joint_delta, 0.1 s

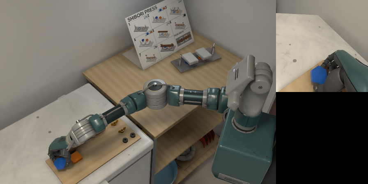R joints 84 -5 -90 53 55 -60 70, 689 197 53, 1 18 -98, 100 2 1, 27, tips 15 17 124, 16 74 125, 6 44 64, -10 41 57, -22 41 52. Torso joints 650. Base. Camera 117 753 1179, 27 -66 -70, -92 -38 0

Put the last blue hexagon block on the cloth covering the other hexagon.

R538591482666458428634485t501518497i502483496m500500499r499501499l500500500
